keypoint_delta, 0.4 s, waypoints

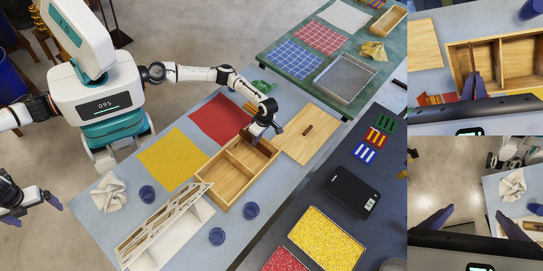R -544 967 276, 0 100 0, 91 0 42, 128. L 279 1060 651, 0 100 0, -70 0 -71, 5. Base. Camera 1211, 3 84 54, 100 -4 0

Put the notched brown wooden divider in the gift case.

R500500500 L497503493503500503495500495 B500500500
